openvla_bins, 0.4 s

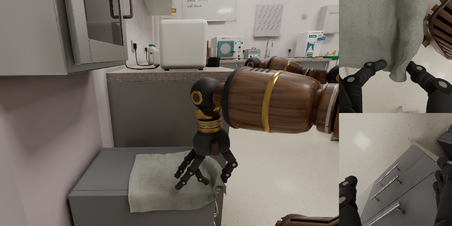R 417 -15 988, 2 96 29, -66 23 -71, 126, tips 0 -75 145, 23 74 147, 0 74 147, -23 74 147. L 121 175 500, 15 94 29, 99 -14 -5, 29, tips 0 24 145, 23 -99 132, 0 -22 146, -23 -98 133. Camera 977, -1 -96 -29

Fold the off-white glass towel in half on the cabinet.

128 128 128 128 128 128 255 128 128 128 128 128 128 128 128 128 128 128 128 129 126 127 128 128 128 100 128 137 128 128 128 128 128 120 128 128 128 128
